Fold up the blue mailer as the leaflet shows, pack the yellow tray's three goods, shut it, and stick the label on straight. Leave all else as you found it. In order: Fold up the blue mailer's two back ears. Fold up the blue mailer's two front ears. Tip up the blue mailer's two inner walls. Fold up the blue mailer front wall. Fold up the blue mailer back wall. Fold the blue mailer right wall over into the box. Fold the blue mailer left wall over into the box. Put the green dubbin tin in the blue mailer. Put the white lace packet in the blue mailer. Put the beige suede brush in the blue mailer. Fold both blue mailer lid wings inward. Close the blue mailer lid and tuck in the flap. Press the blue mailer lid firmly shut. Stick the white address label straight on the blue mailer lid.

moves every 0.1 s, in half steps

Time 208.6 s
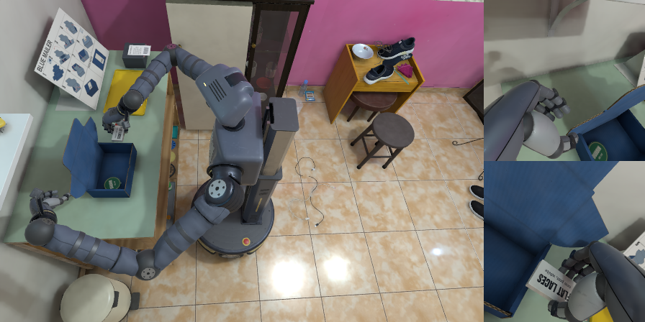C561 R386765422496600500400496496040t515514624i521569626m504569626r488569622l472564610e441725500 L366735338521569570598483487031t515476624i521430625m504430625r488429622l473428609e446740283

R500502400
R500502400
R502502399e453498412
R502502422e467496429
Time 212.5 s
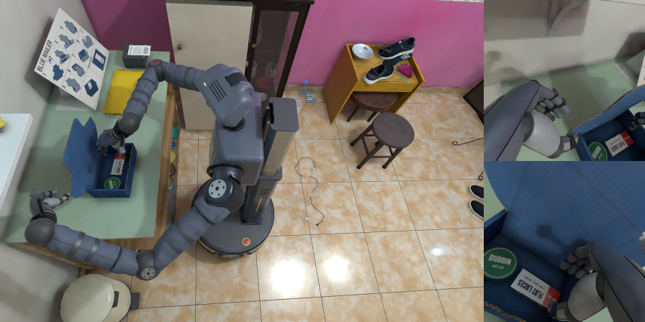C561 R388765398496600500400496496054t515512624i521581626m504581625r487582622l472583610e429726479 L366735338521569570598483487031t515476624i521430625m504430625r488429622l473428609e446740283

R504486505
hold
hold
R499498541500502500500r500501500l500501500
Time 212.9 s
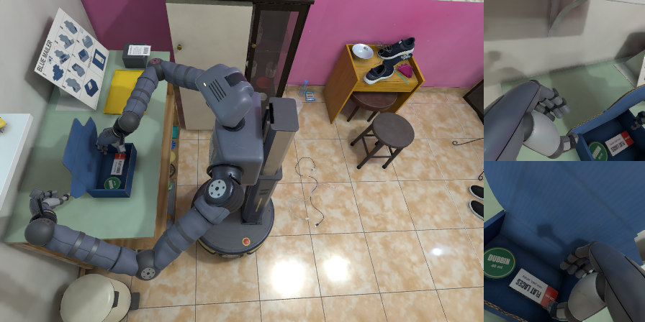C561 R388764399497600500400497496054t515512624i521581626m504581625r487582622l472583610e429725480 L366735338521569570598483487031t515476624i521430625m504430625r488429622l473428609e446740283

R497498584500504500500t500499500i500501499m500501500
R495498603500504500500l500501500
R495498603m500501500r500501500l500501500e554490585
R498498601500504500500i500501500m500501500
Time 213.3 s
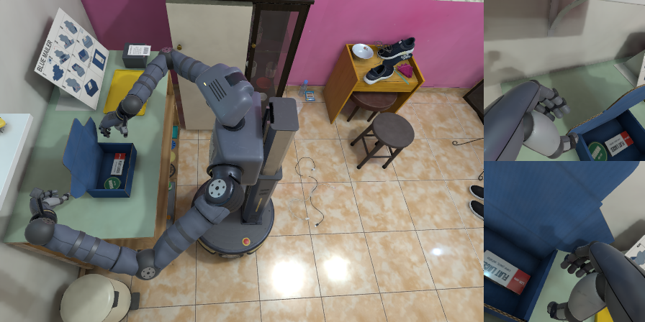C561 R387764422496600500400496499056t515511624i521582625m504582625r487583622l472585610e439725496 L366735338521569570598483487031t515476624i521430625m504430625r488429622l473428609e446740283

R499500598t500499500m500501500r500501500l500501500
R501502598500504500500
R501502601
R501504601502502499500
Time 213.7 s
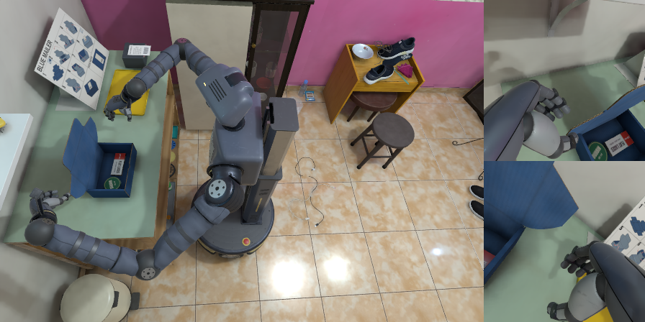C561 R387764444496600500400496501057t515511624i521583625m504583625r487583622l472586610e453724511 L366735338521569570598483487031t515476624i521430625m504430625r488429622l473428609e446740283

R503506600502504499500i500501500m500501500e572486553
R504506599500504500500e572482545
R504506599
R504508599500502500500
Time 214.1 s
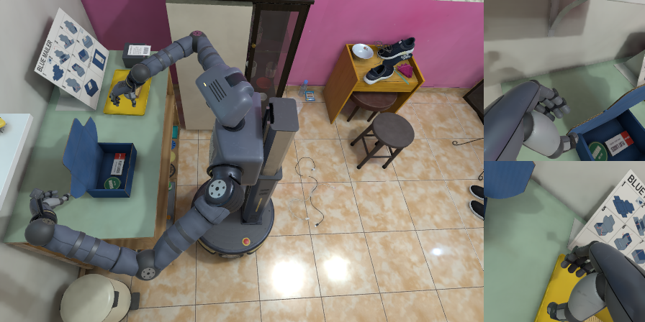C561 R387765465497600500400497503058t515511624i521583625m504584625r487583622l472586610e469721522 L366735338521569570598483487031t515476624i521430625m504430625r488429622l473428609e446741283

R505510600500504500500
R507510599500504500500
R507508599500504500500
R507510599
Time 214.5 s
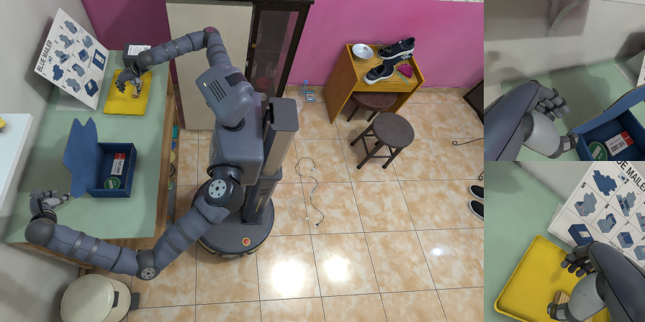C561 R389768487497600500400497506058t515511624i521583625m504584625r487583622l472586610e483718527 L366735338521569570598483487031t515476624i521430625m504430625r488429622l473428609e446740283

R507510599500504500500
R504508599
R505508593500502500500
R505504557
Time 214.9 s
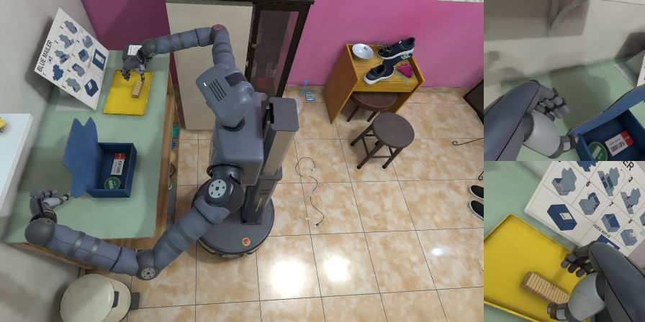C561 R390770508497600500400497508058t515511624i521583625m504584625r487583622l472586610e492716529 L366735338521569570598483487031t515476624i521430625m504430625r488429622l473428609e446740283

R502502519
hold
hold
hold
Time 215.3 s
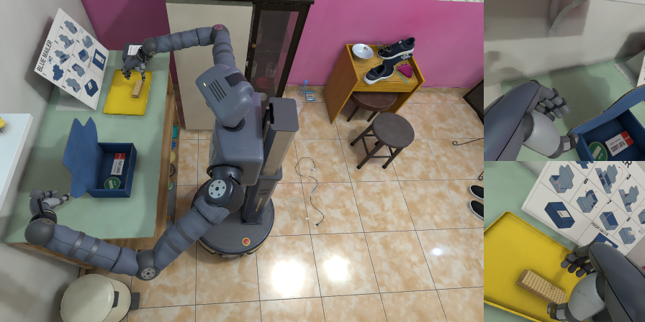C561 R390770508497600500400497508058t515511624i521583625m504584625r487583622l472586610e493716529 L366735338521569570598483487031t515476624i521430625m504430625r488429622l473428609e446740283

hold
R495538497500502500500t500503500i500498500m500499500r500499500l500499500
R489574496t500508500i500496500m500498500l500498500
R490578497t500503500i500498500m500499500
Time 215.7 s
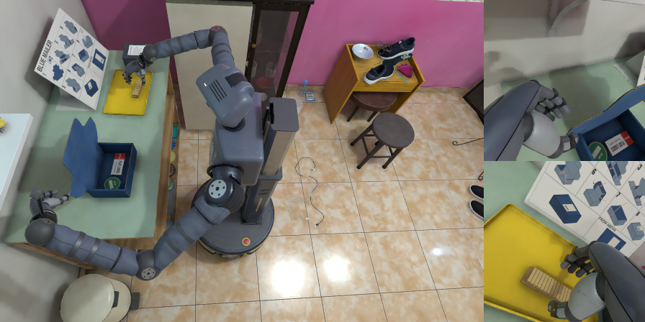C561 R388780508497600500400497509051t515515624i521581625m504582625r487583622l472584610e491718529 L366735338521569570598483487031t515476624i521430625m504430625r488429622l473428609e446740283

R494562499501502502500t500499500m500499500
R499548498m500499500
R500538500500500500500
R500520500
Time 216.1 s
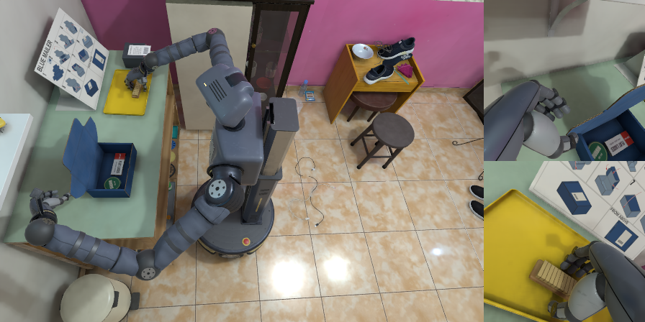C561 R388789508497600500400496509054t515513624i521581625m504582625r487582622l472584610e488720528 L366735338521569570598483487031t515476624i521430625m504430625r488429622l473428609e446740283

R500506500
hold
Rt500504500i500496500m500496500r500496500l500497500
Rt500505500i500495500m500495500r500495500l500496500
Ri500495500m500495500r500495500
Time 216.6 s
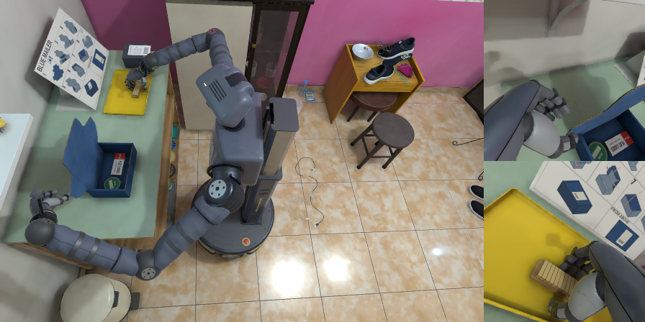C561 R388789508497600500400497509050t514513624i521578625m504578625r487579622l472581610e488721528 L366735338521569570598483487031t515476624i521430625m504430625r488429622l473428609e446740283

Ri500495500m500495500r500494500l500496500
Rt501505500i500496500m500495500r500494500
Ri500496500m500495500r500494500l501496500
Rt501505500i500496500m500495500r500494500l500496500
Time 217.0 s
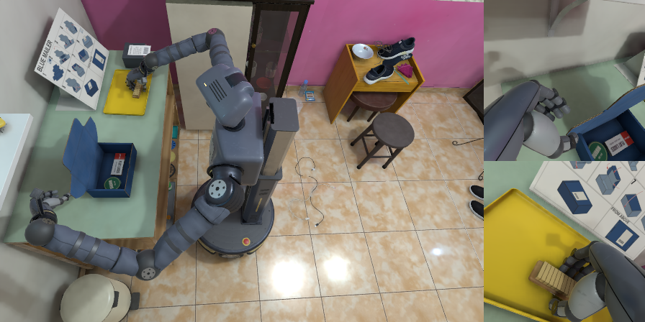C561 R388789508497600500400497509041t515516624i521573625m504572625r487572622l472577610e488721528 L366735338521569570598483487031t515476624i521430625m504430625r488429622l473428609e446740283

Rt500505500i500496500m500495500r500494500l500496500
Rt500505500i500496500m500495500r500494500l500496500
Rt500506500i500496500m500495500r500494500l500495500
Rt500501500i500496500m500498500r500494500
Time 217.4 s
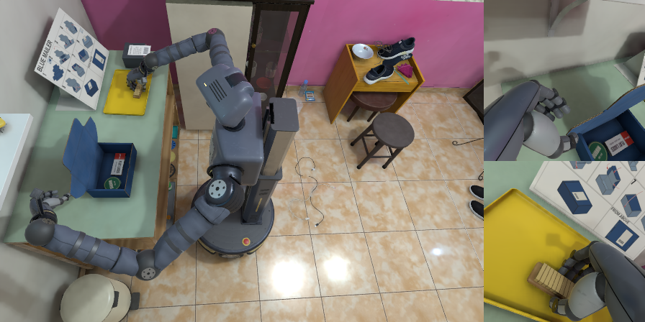C561 R388789508497600500400497509034t515519625i521568625m504567626r487565622l472571610e488721528 L366735338521569570598483487031t515476624i521430625m504430625r488429622l473428609e446740283

Ri500496500m500501500r500500499l500495500
Rt500507499i500499500m500498499r501498499l500494500
Rt501514498i500497499m500497499r501497499
Rt501519496i500494498m500495498r500498500
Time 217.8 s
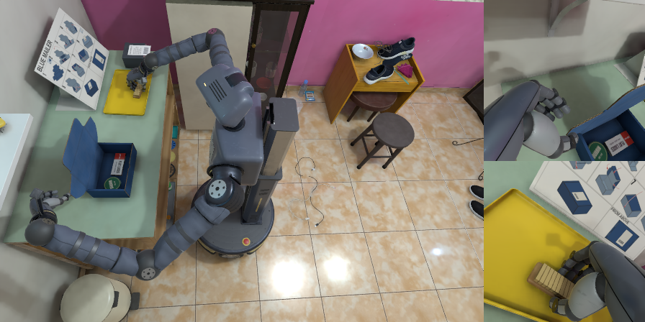C561 R388789508497600500400497509033t515519625i521567625m504566625r488564622l472565610e488721528 L366735338521569570598483487031t515476624i521430625m504430625r488429622l473428609e446740283

Rt501519496i500493498
Rt501519496i500492498m500494498r500497499l500499500
hold
hold
R499466493
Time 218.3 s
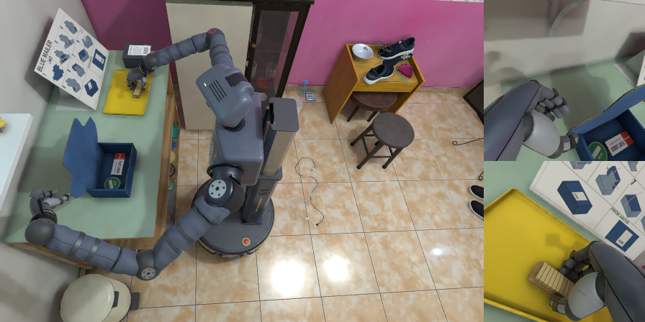C561 R388789508497600500400497509031t515520624i521567625m504566625r487564622l472563610e488721528 L366735338521569570598483487031t515476624i521430625m504430625r488429622l473428609e446740283

R501430482
R499422460501498502500
R499440437500496500500e486492498
R497462416500496500500e473496495
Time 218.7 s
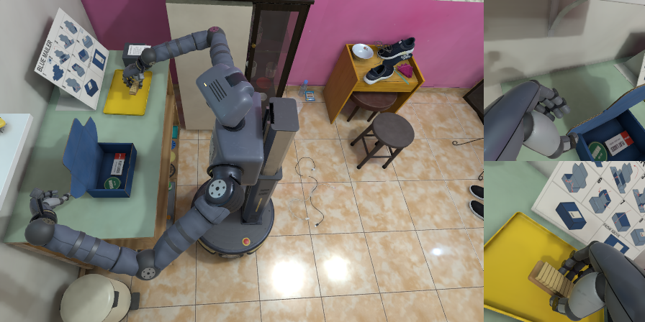C561 R388776499496600501400496508031t515521624i521567625m503566625r487563621l472563610e488718528 L366735338521569570598483487031t515476624i521430625m504430625r488429622l473428609e446740283

R495476404500494500500e459502489
R496482396500494500500
R498482394500494500500
R496482396500494500500
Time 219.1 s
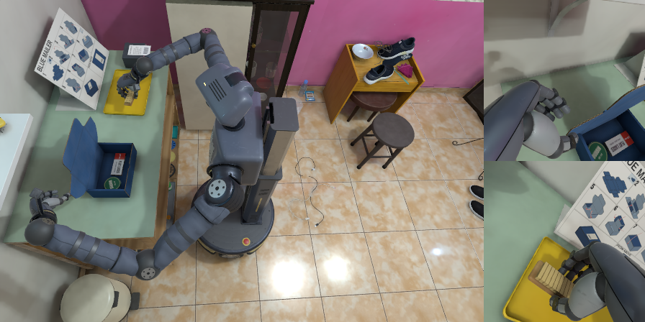C561 R387771477496600501400496504031t515521624i521567625m503566625r487563621l472563610e478720525 L366735338521569570598483487031t515476624i521430625m504430625r488429622l473428609e446740283

R496482396499494498500
R496482396499494498500
R496482396500496500500e426504462
R498484394500496500500
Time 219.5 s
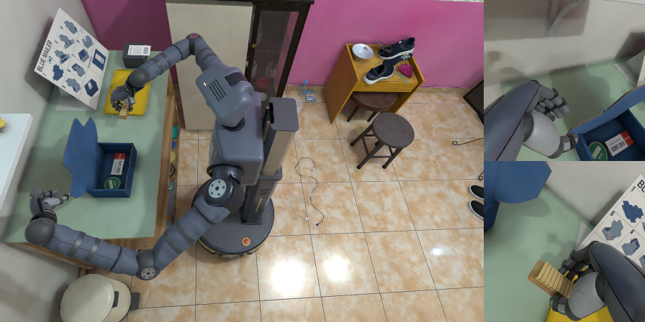C561 R386767454497600500400497500031t515521624i521567625m503566625r487563621l472563610e463722518 L366735338521569570598483487031t515476624i521430625m504430625r488429622l473428609e446740283

R496486396500496500500
R498490394500496500500t500517496i499491497m501494498r500499500
R498492394
R498496394500498500500
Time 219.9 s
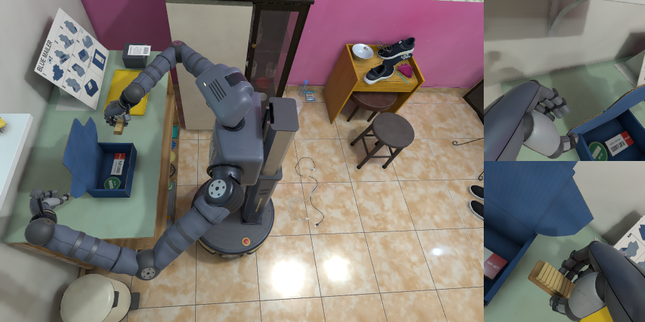C561 R386765431497600500400497497031t515521624i521567625m504566625r487563622l472563610e447725505 L366735338521569570598483487031t515476624i521430625m504430625r488429622l473428609e446740283

R501500395e434504423
R502502394e438500419
R501500395e443504412
R501502395e450504407
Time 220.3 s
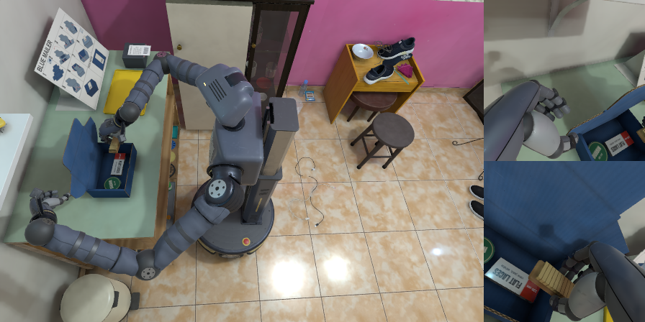C561 R386765408497600501400497497031t515521624i521567625m504566625r487563622l472563610e433726487 L366735338521569570598483487031t515476624i521430625m504430625r488429622l473428609e446740283

R501502402
R503502439498500501500
R502500480
hold
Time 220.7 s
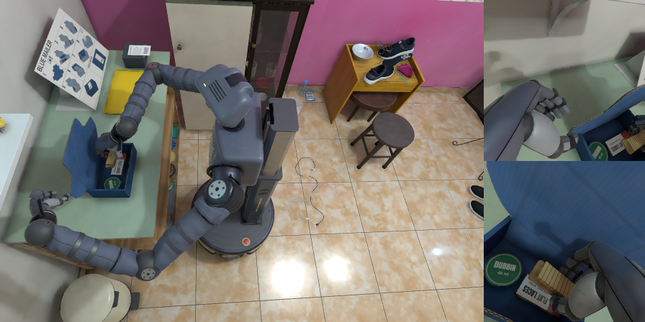C561 R386765394497600500400497497031t515521624i521567625m504566625r487563622l472563610e427726475 L366735337521569570598483487031t515476624i521430625m504430625r488429622l473428609e446740283

hold
Rt499517496i500491498
hold
R497516500
